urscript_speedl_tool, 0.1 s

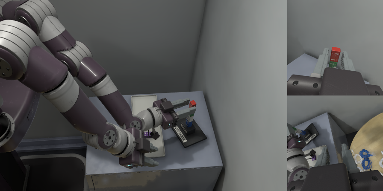R 34 785 452, 58 79 19, 1 23 -97, 32. L 168 841 685, 90 10 43, 43 1 -90, 32. Base. Camera 1006, 1 75 66, 100 -1 0

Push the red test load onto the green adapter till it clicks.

speedl(in_tool([0.000, 0.000, 0.000, 0.00, 0.00, 0.00]), a=5) # right
rq_move(168) # right
speedl(in_tool([0.045, 0.001, -0.136, 0.00, 0.00, 0.00]), a=5) # left
rq_move(169) # left
set_base([0.000, 0.000, 0.00])
